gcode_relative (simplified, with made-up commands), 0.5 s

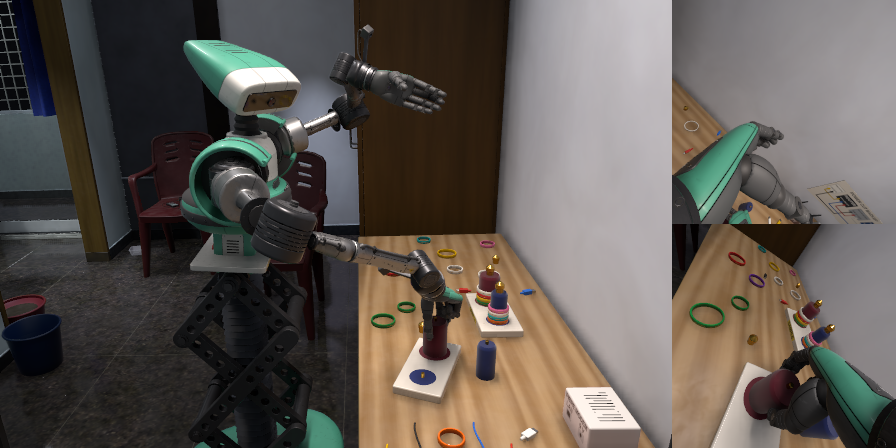R 476 -235 88, 1 -1 -100, 54 84 0, 50, tips 15 15 124, 24 80 126, 6 79 125, -9 40 58, -21 40 53. L 458 -62 611, 50 -84 -20, -80 -54 26, 96, tips 15 12 123, 21 -106 124, 4 -106 125, -13 -107 122, -28 -104 102. Base. Camera 309 -1353 742, -5 94 -33, 100 4 -4

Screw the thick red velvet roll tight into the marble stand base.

T1 G91 G1 X-1.0 Y0.8 Z-0.2 A0.0 B0.1 C-28.1 S35.2
T1 M100 (thumb) 0.8 5.0 -1.1
T1 M100 (index) 0.2 -0.6 -0.2
T1 M100 (middle) 0.0 -1.0 -0.1
T1 M100 (ring) -0.9 0.7 -0.7
T1 M100 (little) -0.1 0.6 -1.0
